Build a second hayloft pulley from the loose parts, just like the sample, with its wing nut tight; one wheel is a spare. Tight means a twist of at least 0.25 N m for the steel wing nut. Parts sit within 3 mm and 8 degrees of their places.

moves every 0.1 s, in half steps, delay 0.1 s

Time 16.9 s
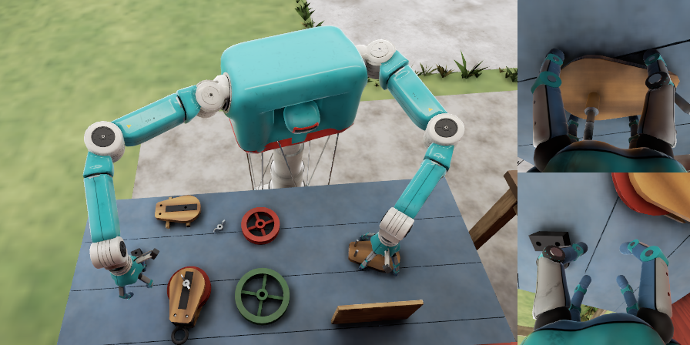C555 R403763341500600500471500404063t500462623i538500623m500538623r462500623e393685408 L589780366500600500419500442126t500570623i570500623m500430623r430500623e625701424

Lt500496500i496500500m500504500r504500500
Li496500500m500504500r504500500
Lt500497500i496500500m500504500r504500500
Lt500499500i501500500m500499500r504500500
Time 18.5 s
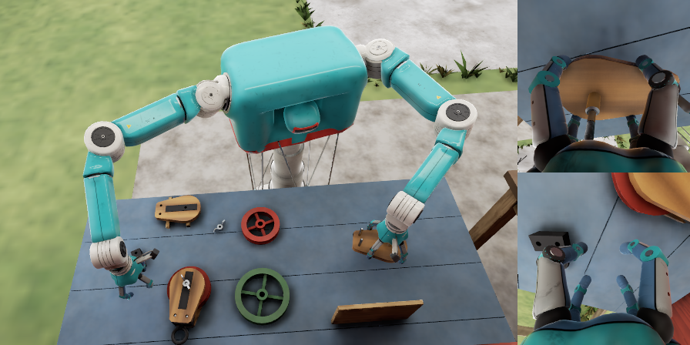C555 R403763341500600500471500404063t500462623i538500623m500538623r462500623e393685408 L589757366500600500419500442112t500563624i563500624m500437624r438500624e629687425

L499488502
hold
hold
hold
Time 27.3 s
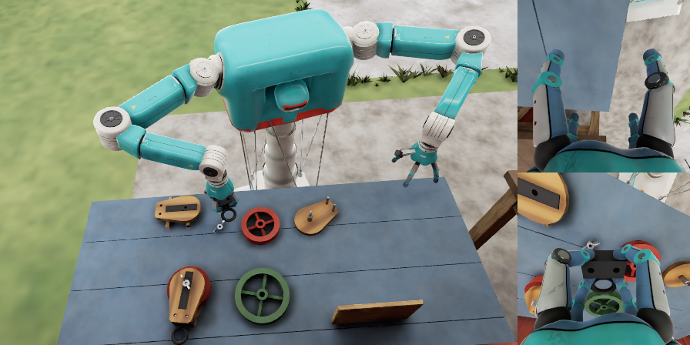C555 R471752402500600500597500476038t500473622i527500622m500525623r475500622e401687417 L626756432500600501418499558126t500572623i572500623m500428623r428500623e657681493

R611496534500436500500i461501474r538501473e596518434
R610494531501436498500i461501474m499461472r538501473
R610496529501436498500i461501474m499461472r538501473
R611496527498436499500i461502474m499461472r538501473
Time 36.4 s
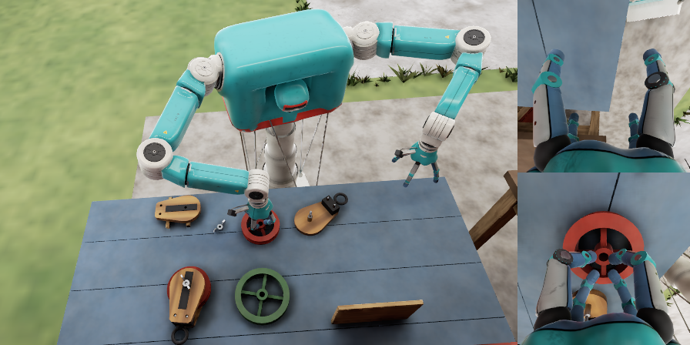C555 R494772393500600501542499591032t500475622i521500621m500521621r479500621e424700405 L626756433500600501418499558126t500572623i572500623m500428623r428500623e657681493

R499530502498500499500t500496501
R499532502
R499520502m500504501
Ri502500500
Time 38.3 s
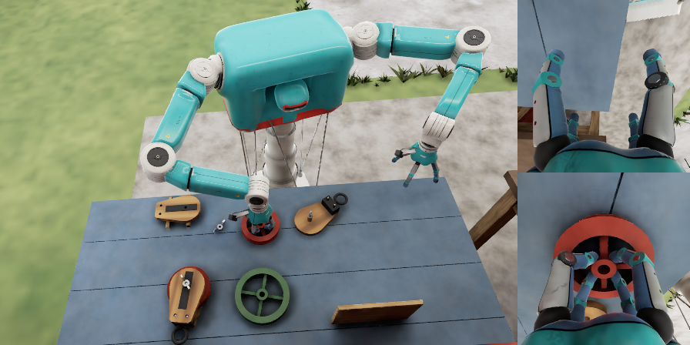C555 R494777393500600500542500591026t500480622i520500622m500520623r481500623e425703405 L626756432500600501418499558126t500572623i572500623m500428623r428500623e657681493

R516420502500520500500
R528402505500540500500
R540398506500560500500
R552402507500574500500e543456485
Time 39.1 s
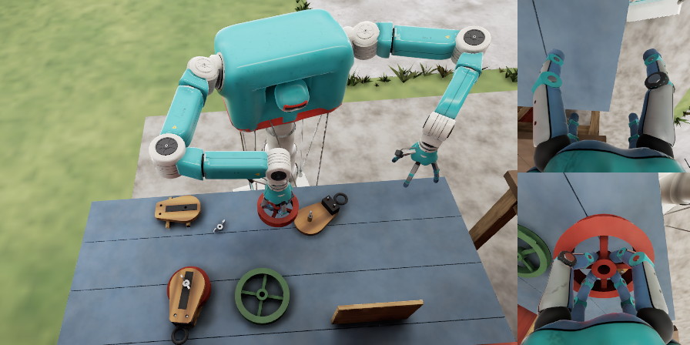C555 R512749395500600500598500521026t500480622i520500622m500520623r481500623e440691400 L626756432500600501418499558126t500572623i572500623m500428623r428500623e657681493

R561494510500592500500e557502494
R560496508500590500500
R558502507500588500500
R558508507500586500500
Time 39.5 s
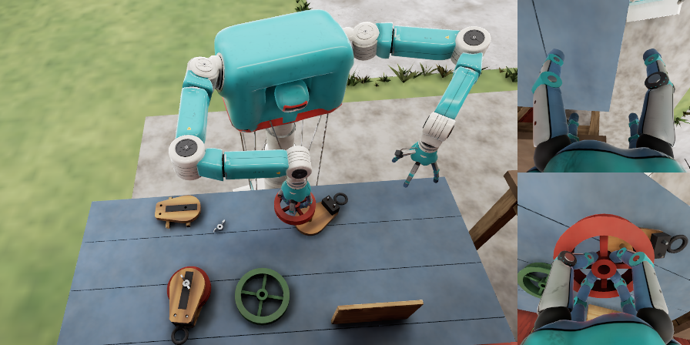C555 R525750396500600500590500457026t500480622i520500622m500520623r481500623e453692400 L626756433500600501418499558126t500572623i572500623m500428623r428500623e657681494

R551512509500578500500
R542512507500564500500
R530518506500546500500
R517522505500528500500
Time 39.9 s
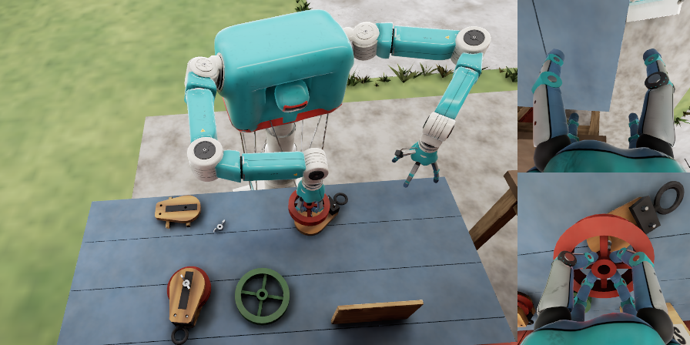C555 R534754397500600500560500420026t500480622i520500622m500520623r481500623e462696401 L626756432500600501418499558126t500572623i572500623m500428623r428500623e657681494

R507514504498512499500
R501500502498504499500
R499492502
hold
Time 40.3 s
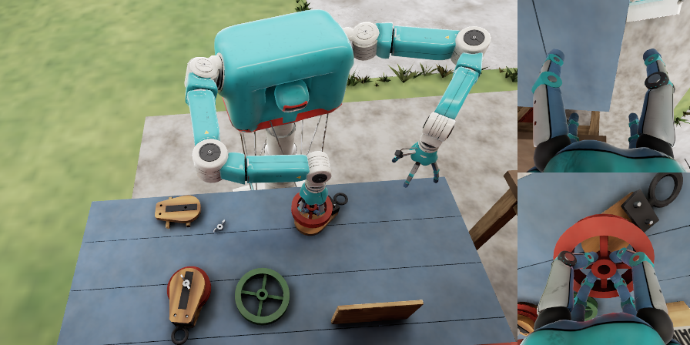C555 R535757397500600500555500416026t500480622i520500622m500520623r481500623e463697401 L626756433500600501418499558126t500572623i572500623m500428623r428500623e657681494

R499494502
R499506504
R499518504
R499528502
R499532502
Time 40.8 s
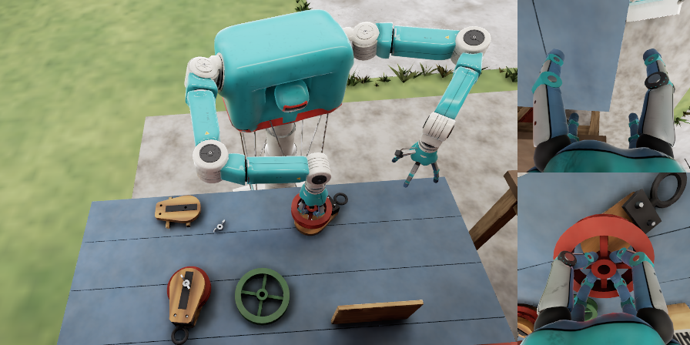C555 R535760397500600500555500416026t500480622i520500622m500520623r481500623e463700401 L626756432500600501418499558126t500572623i572500623m500428623r428500623e657681494

R499526502
R499514502
R499506502
R499504502
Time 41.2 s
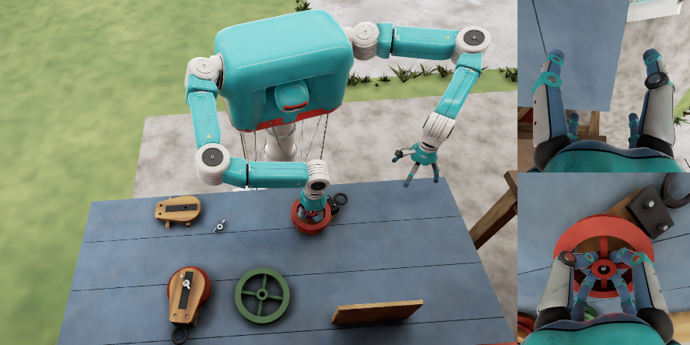C555 R535767397500600500555500416026t500480622i520500622m500520623r481500623e464703402 L626756432500600501418499558126t500572623i572500623m500428623r428500623e657681494

R499504502
R499504504
hold
hold
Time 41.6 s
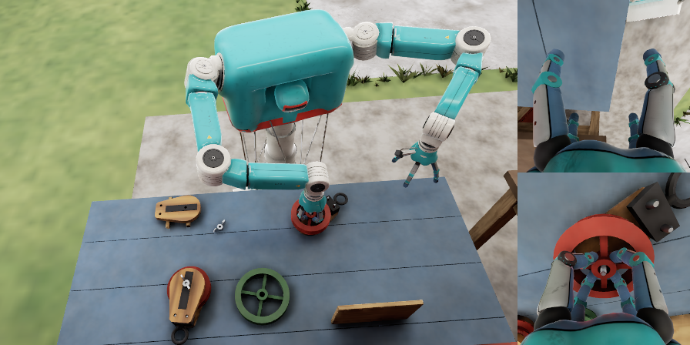C555 R535769398500600500555500416026t500480622i520500622m500520623r481500623e464704402 L626756432500600501418499558126t500572623i572500623m500428623r428500623e657681494

hold
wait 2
R498492501
hold
hold
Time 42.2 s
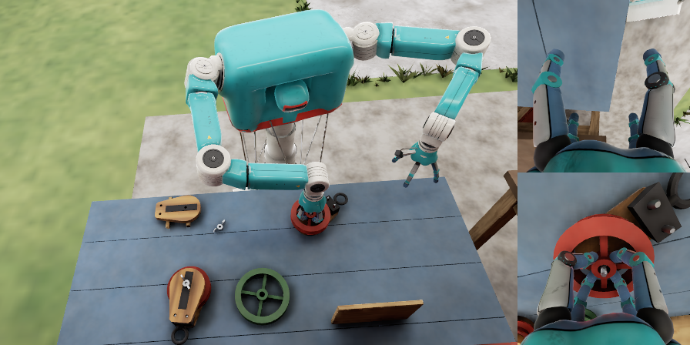C555 R535769397500600500555500416026t500480622i520500622m500520623r481500623e464704402 L626756432500600501418499558126t500572623i572500623m500428623r428500623e657681494

hold
R499506502e502500501
R499516502e501506502
R501520504e505512503
R501516502e503512503
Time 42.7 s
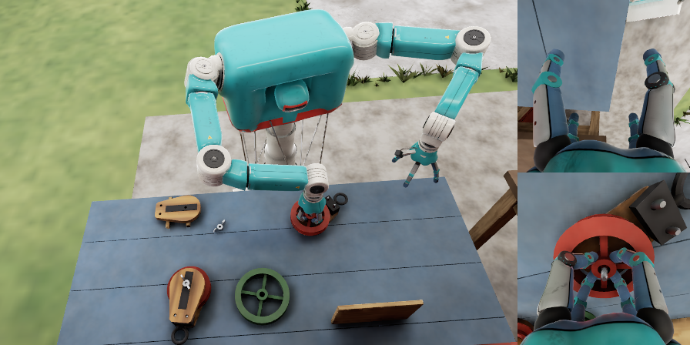C555 R535772398500600500555500416026t500480622i520500622m500520623r481500623e464706403 L626756432500600501418499558126t500572623i572500623m500428623r428500623e657681493

R499508502e499508502
hold
hold
hold
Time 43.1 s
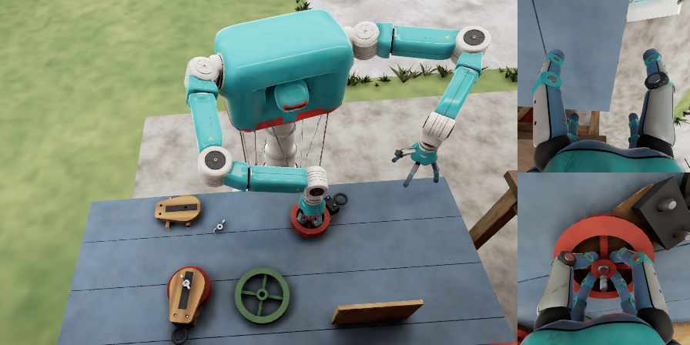C555 R535774398500600500555500416026t500480622i520500622m500519623r481500623e464707403 L626756433500600501418499558126t500572623i572500623m500428623r428500623e657681493

R499500502t500515492i478500488m500478488r522500488
Rt500500501i499500500m500499500r501500500
Rt500499500i501500500m500501500r499500500
Rt500498500i502500500m500502500r498500500
Rt500497499i503500499m500503499r497500499
R499496502t500494500i506500500m500507500r493500500
R499474502t500494500i506500500m500507500r493500500
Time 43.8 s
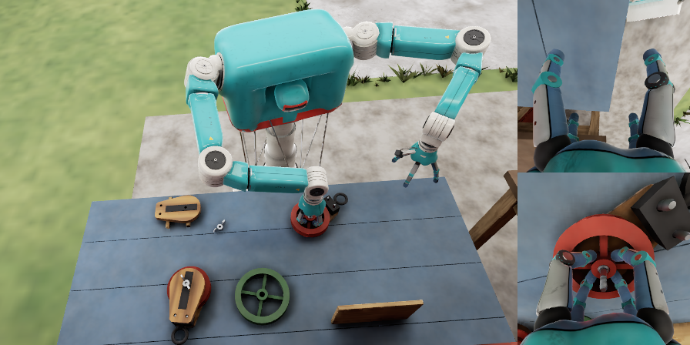C555 R535775398500600500555500416033t500476622i524500623m500523623r477500623e464707403 L626756433500600501418499558126t500572623i572500623m500428623r428500623e657681493

R498448501t500496500m500505500r495500500
R492428500500496500500t500499500i502500500m500502500r498500500
R486424498500494500500e484452490
R488448499e489466493
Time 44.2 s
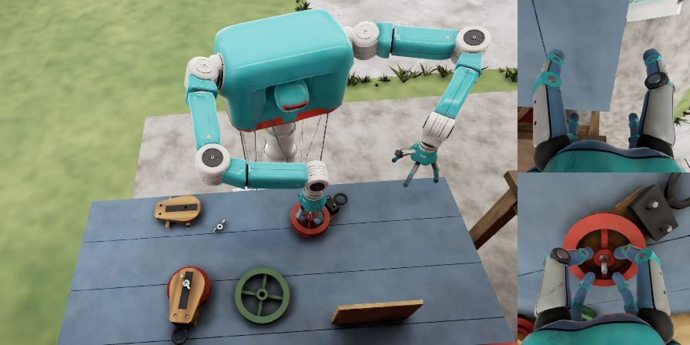C555 R534763397500600500556500417043t500472623i529500623m500528623r472500623e462699401 L626756433500600501418499558126t500572623i572500623m500428623r428500623e657681493

R496478501500498500500
hold
hold
hold
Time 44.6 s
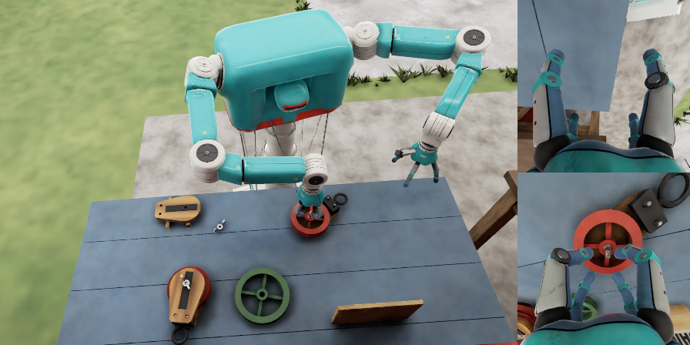C555 R533759397500600500557500418043t500472623i529500623m500528623r472500623e461698401 L626756433500600501418499558126t500572623i572500623m500428623r428500623e657681493

R499498502
R499500502
hold
hold
R500498500
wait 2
R457496489500480500500t500491500i509500500m500509500r491500500
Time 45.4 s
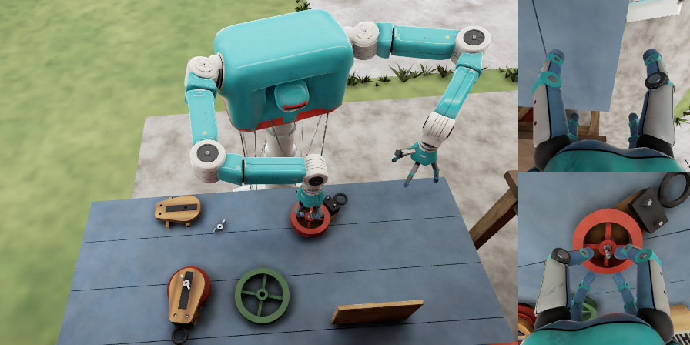C555 R534760397500600500558500418043t500472623i529500623m500528623r472500623e461698401 L626756433500600501418499558126t500572623i572500623m500428623r428500623e657681493

R414494475500460500500t500482500i517500500m500518500r482500500
R392498471501452498500t500475500i525500500m500525500r475500500
R388502477500448500500t500474500i528500500m500528500r472500500
R389502483500446500500t500472500i529500500m500529500r471500500
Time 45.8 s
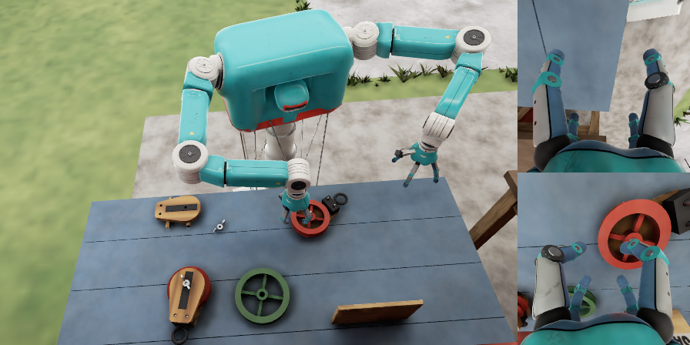C555 R516760392501600500578500438082t500452623i547500623m500547624r453500624e441697400 L626756432500600501418499558126t500572623i572500623m500428623r428500623e657681493

R387502491500446500500t500482501i522500500m500522500r478500500e395484520
R385500503500446500500i513500499r487500499e398476527
R385498511500444500500t500495499m500504499
R386498515500444500500t500497499
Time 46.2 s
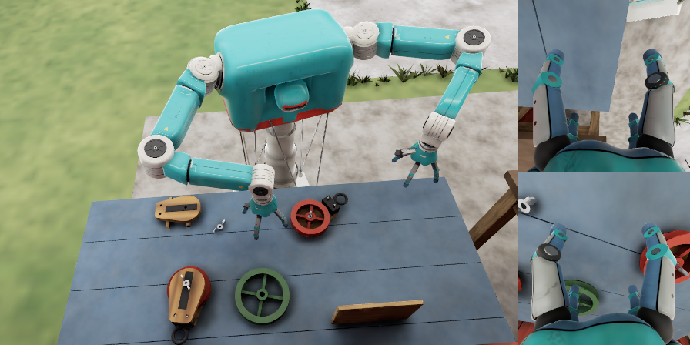C555 R492760391500600500596500473126t500429624i572500623m500573623r427500623e419693406 L626756433500600501418499558126t500572623i572500623m500428623r428500623e657681494

R386496515500444500500t500498499
R386498515500442500500
R388498518500442500500
R390496525500444500500
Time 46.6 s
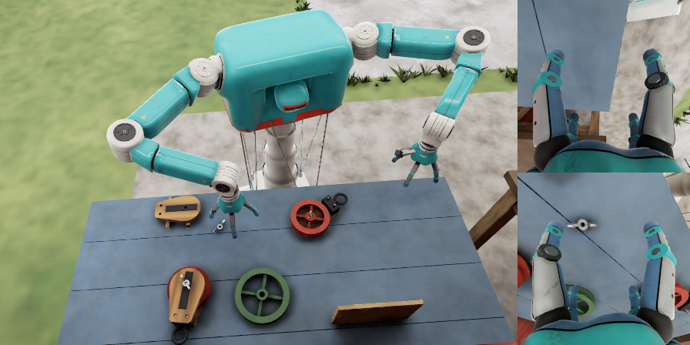C555 R467760394501600500599499515126t500427623i573500623m500573623r427500623e398687419 L626756433500600501418499558126t500572623i572500623m500428623r428500623e657681494

R390496533499444502500
R394498542499446502500
R400498550500448500500
R407498554500450500500
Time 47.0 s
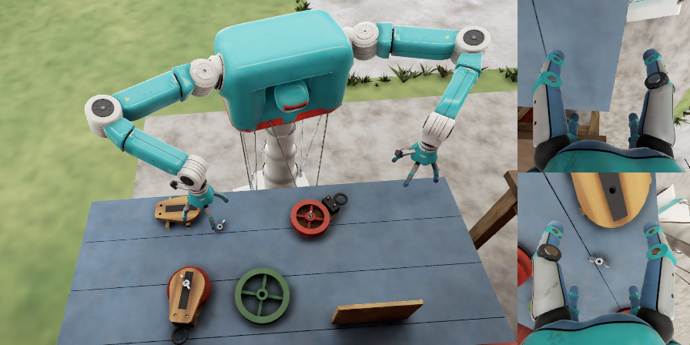C555 R444760401500600500585500553126t500427623i573500623m500573623r427500623e384678437 L626756433500600501418499558126t500572623i572500623m500428623r428500623e657681494

R416500552500454500500
R438512537500468500500
R463522523500480500500
R485518510
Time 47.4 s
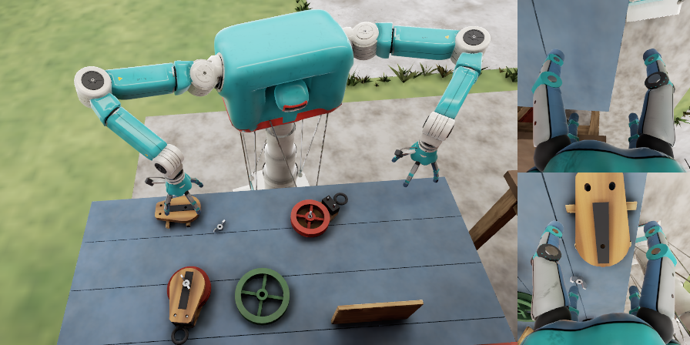C555 R428762411500600500566500575126t500427623i573500623m500573623r427500623e379672450 L626756433500600500418499558126t500572623i572500623m500428623r428500623e657681494

hold
R499498502
hold
R498500499
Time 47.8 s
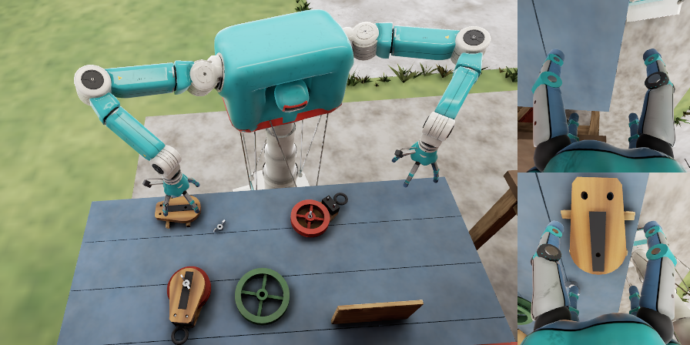C555 R427764411500600500564500577126t500427623i573500623m500573623r427500623e379672450 L626756433500600501418499558126t500572623i572500623m500428623r428500623e657681494

R495512495
R492526490500502500500
R491536487
R490540489500504500500
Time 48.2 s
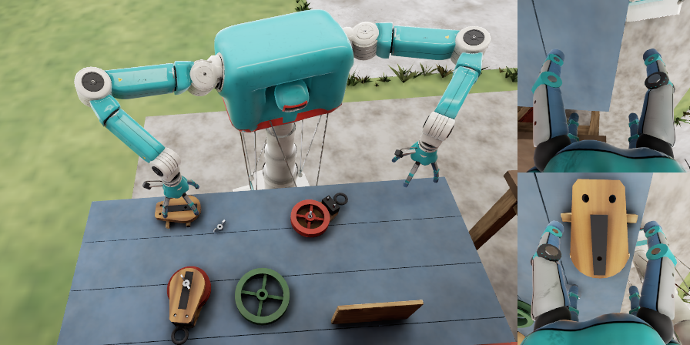C555 R426768410500600500565500576126t500427623i573500623m500573623r427500623e379675448 L626756433500600500418499558126t500572623i572500623m500428623r428500623e657681494

R493536494
R498530499
R500516500
R500504500
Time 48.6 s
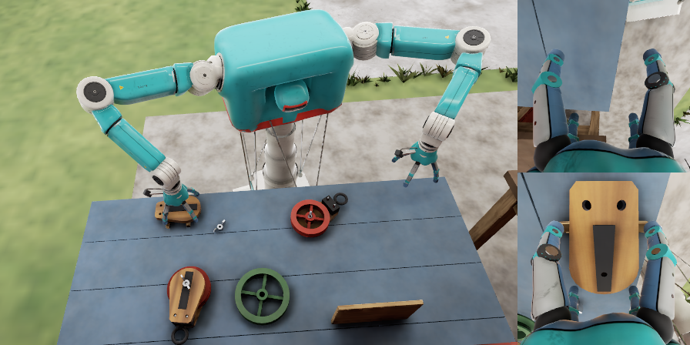C555 R425776409500600500566500575126t500427623i573500623m500573623r427500623e380678445 L626756433500600501418499558126t500572623i572500623m500428623r428500623e657681494

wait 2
Rt500505500i495500500m500495500r504500500
R499498502500498500500t500506500m500494500r505500500
Ri495500500r505500500
R499496502500500500500t500504500i495500500m500495500r504500500
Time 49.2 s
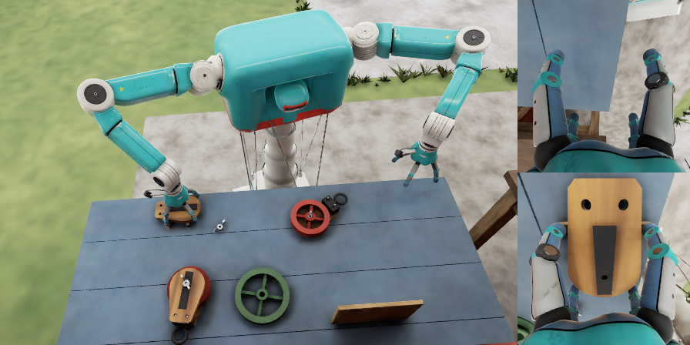C555 R425776409500600500565500576122t500432623i568500623m500568623r431500623e380678445 L626756433500600501418499558126t500572623i572500623m500428623r428500623e657681494

R500496500t500503500i495500500m500495500r504500500
Rt500503500i495500500m500497500r504500500
R500498500i501500500m500501500r499500500
Rt500511503i481500503m500480503r519500503
Rt500526502i460500499m500458499r540500500
R499494502t500537500i444500492m500443492r556500493
